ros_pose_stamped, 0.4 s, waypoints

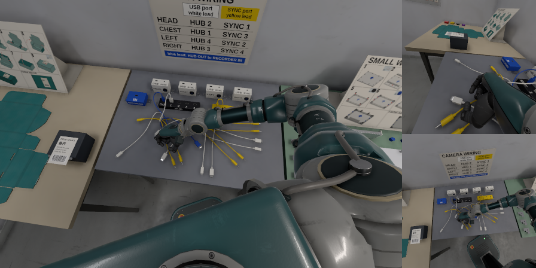R 396 41 37, -31 34 -89, 72 69 1, 12, tips 18 28 107, 17 65 108, 7 44 74, -10 41 66, -22 39 60. Base. Head -18 65. Camera 111 -22 741, 39 -13 -91, -31 -95 0
pose: {position: {x: 0.3964, y: 0.0408, z: 0.0370}, orientation: {x: -0.379, y: -0.894, z: -0.099, w: 0.217}}
gripper: {position: 0.0116}
thumb: {thumb_x: 0.0178, thumb_y: 0.0281, thumb_z: 0.1065}
index: {index_x: 0.0174, index_y: 0.0655, index_z: 0.1078}
middle: {middle_x: 0.0067, middle_y: 0.0440, middle_z: 0.0741}
ring: {ring_x: -0.0099, ring_y: 0.0406, ring_z: 0.0656}
little: {little_x: -0.0216, little_y: 0.0394, little_z: 0.0596}
base: {forward: 0.0000, left: 0.0000, turn_left: 0.000}
head: {pan: -0.316, tilt: 1.142}

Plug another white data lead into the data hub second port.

pose: {position: {x: 0.3968, y: 0.0409, z: 0.0343}, orientation: {x: -0.378, y: -0.895, z: -0.098, w: 0.217}}
thumb: {thumb_x: 0.0179, thumb_y: 0.0273, thumb_z: 0.1068}
index: {index_x: 0.0170, index_y: 0.0650, index_z: 0.1072}
middle: {middle_x: 0.0066, middle_y: 0.0438, middle_z: 0.0739}
ring: {ring_x: -0.0099, ring_y: 0.0407, ring_z: 0.0654}
little: {little_x: -0.0212, little_y: 0.0397, little_z: 0.0588}
base: {forward: 0.0000, left: -0.0001, turn_left: 0.000}
